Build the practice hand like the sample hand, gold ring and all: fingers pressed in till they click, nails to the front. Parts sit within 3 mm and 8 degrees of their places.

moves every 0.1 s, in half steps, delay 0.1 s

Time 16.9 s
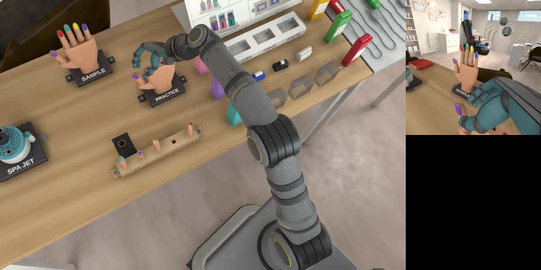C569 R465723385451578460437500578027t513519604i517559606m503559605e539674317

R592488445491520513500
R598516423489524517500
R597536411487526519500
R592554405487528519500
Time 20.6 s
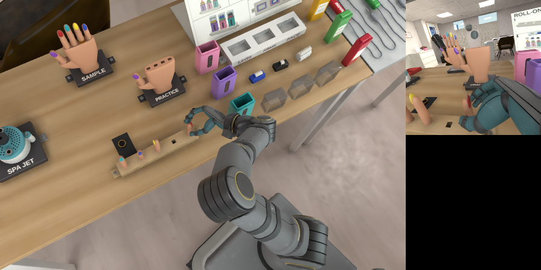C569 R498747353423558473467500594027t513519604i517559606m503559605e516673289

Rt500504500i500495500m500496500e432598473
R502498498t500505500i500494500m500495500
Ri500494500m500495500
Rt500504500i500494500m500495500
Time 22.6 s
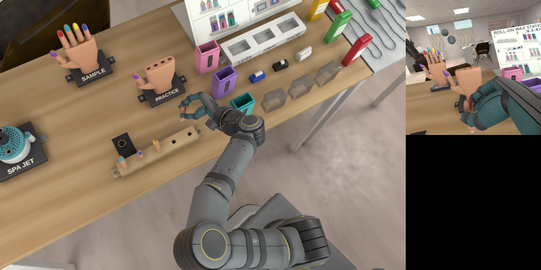C569 R492731360419558498498500600012t512525604i518549605m503550605e505685266

R472462528500552498500
R472464526500552498500
R472466526500552498500
R472466528500552500500
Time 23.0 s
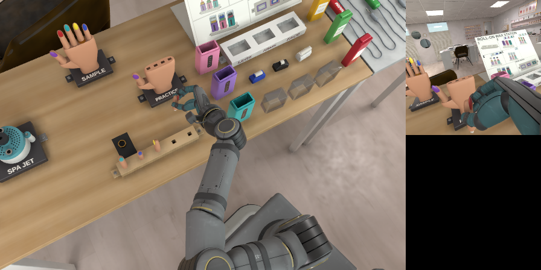C569 R488726364422559520526501596012t512525604i518549605m503550605e507685254

R472468528500552500500e522478480
R470466530502552500500e509490489
R466462529502550500500e481538492
R465462531504550500500
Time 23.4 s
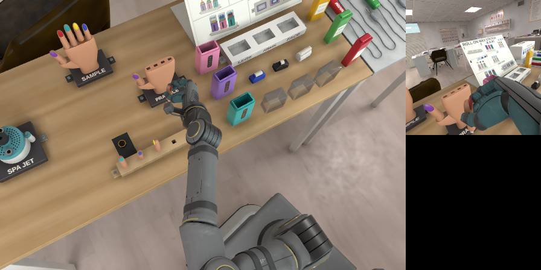C569 R484721369431560541552502585012t512525604i518549605m503550605e510683250

R465464533502552498500
R467468534500554498500
R467470536500554498500t502504499
R467472538500554500500
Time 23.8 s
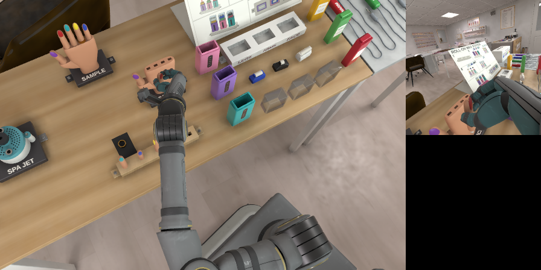C569 R478715375446561558573500568012t512525604i518549605m503550605e502699251

R463472541500552500500
R460472545500548502500
R462476547500542500500
R469488544500532500500
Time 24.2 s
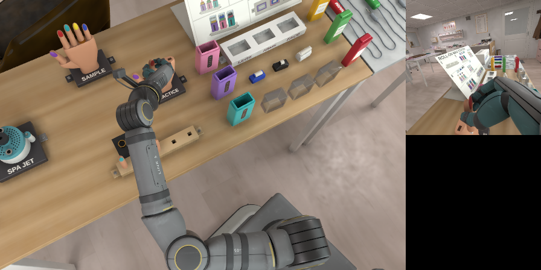C569 R472711382464561571589500545011t513525604i518549605m503550605e497709265

R477496536500520500500
R486500523
R493500512500504502500
hold
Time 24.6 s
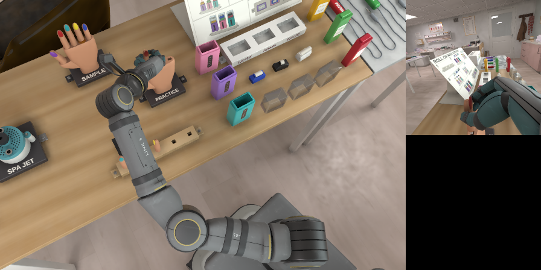C569 R469710387473561575594500534011t514525604i518549605m503550605e497709278

Rt500503499
hold
hold
R500500500498500498500
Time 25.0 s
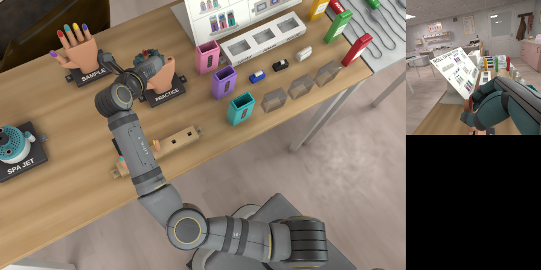C569 R469710387473561575594500533012t513525604i518549605m503550605e497709279

R500500500496500494500
R502500500494500494500
hold
hold
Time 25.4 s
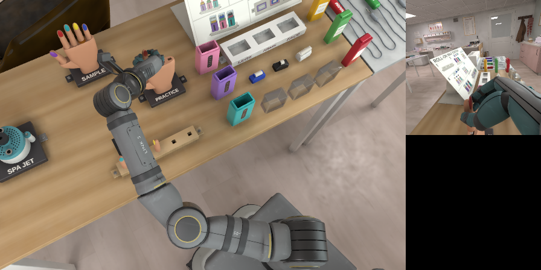C569 R469710387475563574594499533012t513525604i518549605m503550605e497708280

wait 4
R500500502
R500502502
R502504502
R502506502
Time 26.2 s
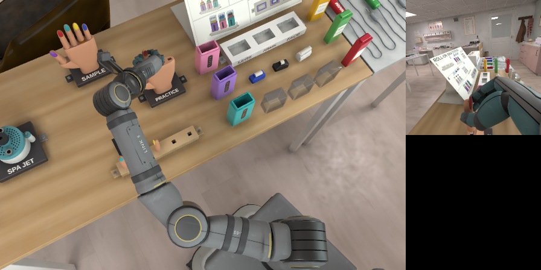C569 R469710387475564573594498533012t513525604i518549605m503550605e497708280

R502508502
R502508502
R502508502
R502508502
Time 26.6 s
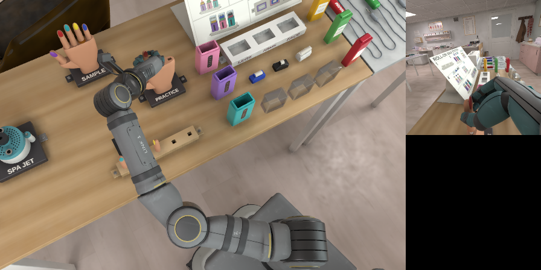C569 R469711387475564573594498533012t513525604i518549605m503550605e497709280

R500510500
R500510500
R500510500t499504499
R502510502
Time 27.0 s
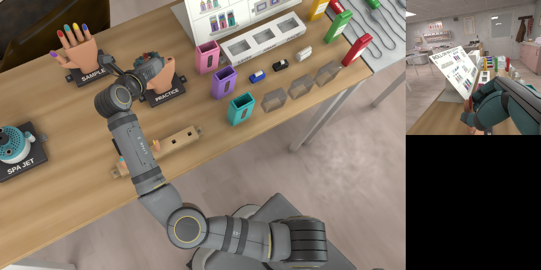C569 R469713387475564573594498533012t513525604i518549605m503550605e497709280

hold
hold
R500500500
hold
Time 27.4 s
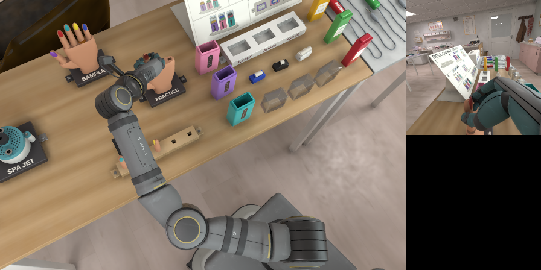C569 R469714387475564573594499533011t512525604i518549605m503550605e497710280

hold
Rt501503500
Rt500501500i500499500
Rt500499500i500501500m500501500
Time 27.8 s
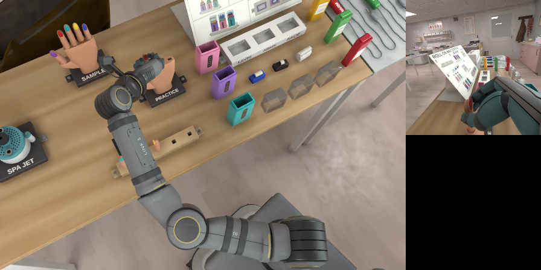C569 R469714387475564573594498533012t512525604i518549605m503550605e497710280

hold
Rt500498500i500502500m500502500
Rt500498500i500503500m500503500
Rt500495500i500505500m500506500
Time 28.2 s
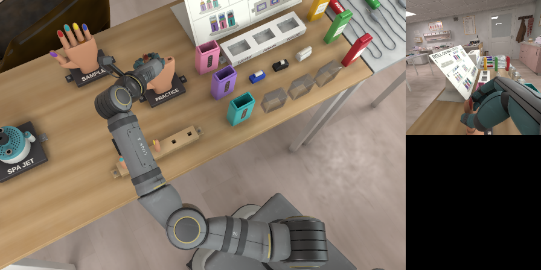C569 R469714387475564573594498533015t512523604i518551606m503552605e497710280

Ri500508500m500506500
Rt501498500m500505500
hold
hold
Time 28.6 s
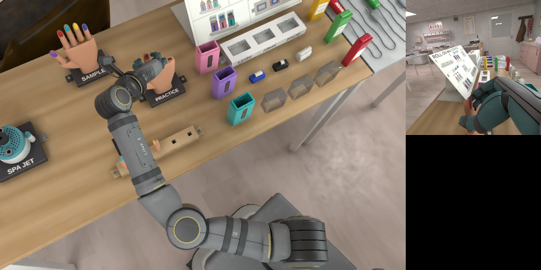C569 R469714387475564573594498533026t512520604i518558605m503558605e497710280

R502504500506500504500
R500508498513500509500
R500510498513500509500
hold
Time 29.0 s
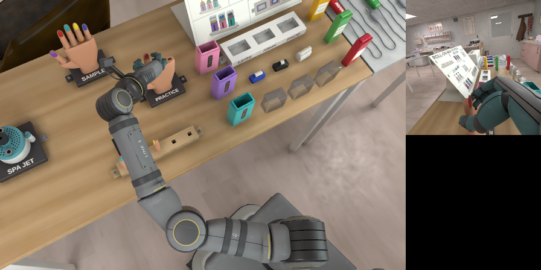C569 R468715387473560575594500533026t513520604i518559606m503559605e497711278

hold
R502500500502500500500
hold
hold
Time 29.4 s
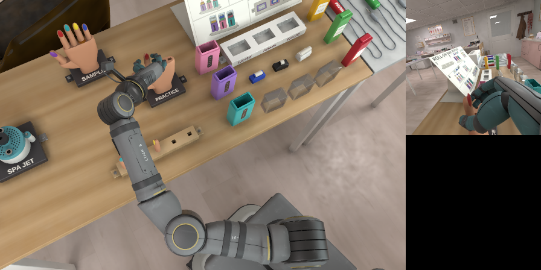C569 R468715387472557577594500534026t513520604i518559606m503559605e497713276

hold
Rt500505500i500495500m501496500
R504500502i500494500
Rt500505500i500494500m500496500
Rt500504500i500494500m500496500
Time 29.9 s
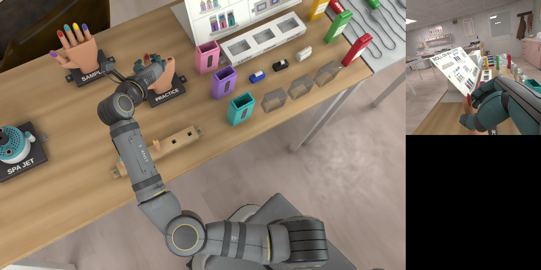C569 R468715387473557577594500534020t513523604i518556606m504556605e497713276

Rt500503500i500494499m500496500
Rt500504500i500494499m500496500
Rt500499500i500499499m500496500
R502504502m500496500
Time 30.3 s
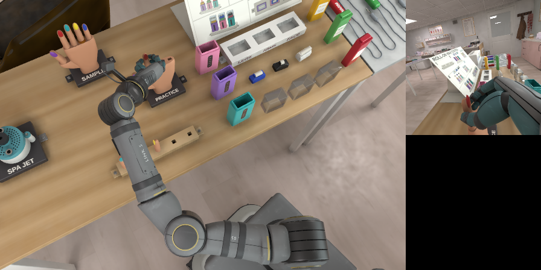C569 R469715387473557577594500534013t513525605i518550606m504552605e496713276

R502508502m500495500
R502512500t501515496i499492498m500497499
R500514500t503531487i499482493m500493496
R500516500t506542476i498474486m501488493
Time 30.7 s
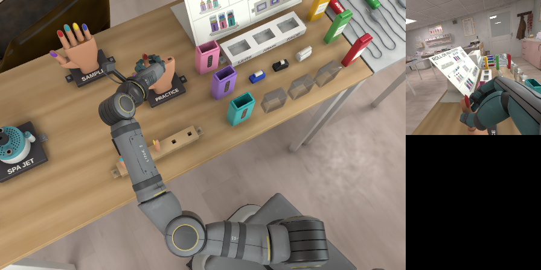C569 R469716387473557577594500533011t513525605i518550605m504549605e496714276

R500518502t505540475i498472484m501487492
R500520502t504539476i496472484m500485492e498516500
R500524504
R500526502
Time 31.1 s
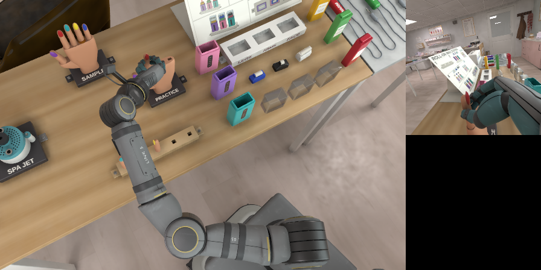C569 R469717387472557578594500534008t515529604i518550605m504550605e496715275

R500530502t504539475m503487493
R498532504
R498534504
hold
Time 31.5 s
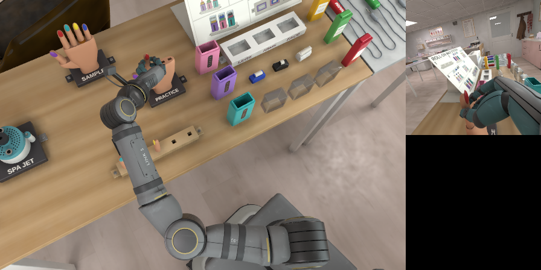C569 R469718386472556578594499534008t518529604i519550605m502548604e496716275

R498502506498500500500
hold
hold
hold
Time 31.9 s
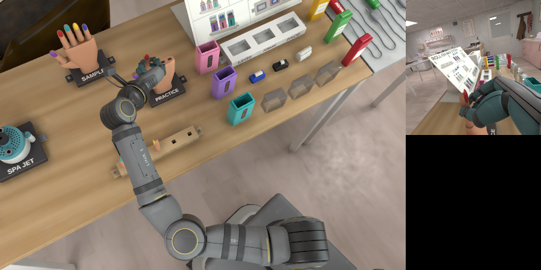C569 R469718386473556578594499534007t519529604i519550605m502549604e496716275

R500504506498500502500
hold
Rt501532482i498476488m502489494
R498502506496500502500t500514495i499490497m501496498
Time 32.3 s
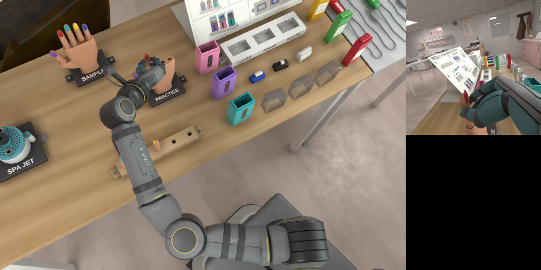C569 R469718386473556578594499533008t518529604i518550605m502549605e496716275

R498500506t500499500i500501500m500501500
Rt500499500i500501500
R500500504t500498500i500501500m500502500
R500500504500498500500t500498500i500501500m500503500
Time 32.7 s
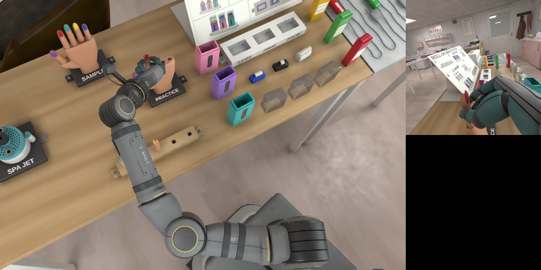C569 R469717386473558577594500533011t518527604i518553606m502550605e496715276

R502500502t500495500i500504499m500506500
R504498494t498492500i500508499m500510500
R507496483t497494500i499506499m501507500
R510496469500496500500t496497500i499503500m501503501
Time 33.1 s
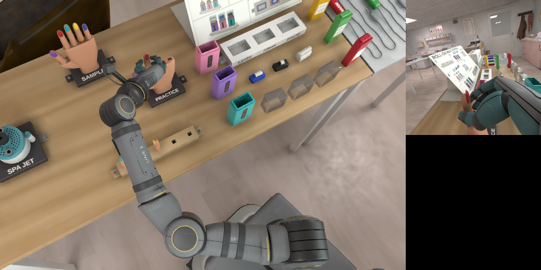C569 R469717387472558577594500534021t517523604i518557605m502556605e496715275

R511498457500490500500
R504506444500478500500
R499512434500466502500i500499500
R495518431500458502500
